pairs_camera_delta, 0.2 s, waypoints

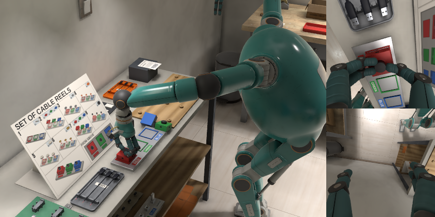R 308 -549 2379, 0 85 53, -25 51 -82, 126, tips 0 -75 146, 12 74 147, -12 74 147. L -143 168 1663, -1 85 53, -70 -38 60, 16, tips 0 18 129, 12 -14 129, -12 -16 130. Base. Camera 1058, 0 -85 -53

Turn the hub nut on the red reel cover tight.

R: position x=+0 y=+0 z=+0 | L: position x=+1 y=+1 z=+2 rotation rx=-0.1 ry=+22.2 rz=+13.7 grip=-15 thumb thumb_x=+0 thumb_y=-3 thumb_z=-1 index index_x=+0 index_y=+2 index_z=-1 middle middle_x=+0 middle_y=+4 middle_z=-2 | base forward=+0 left=+0 turn_left=+0.0
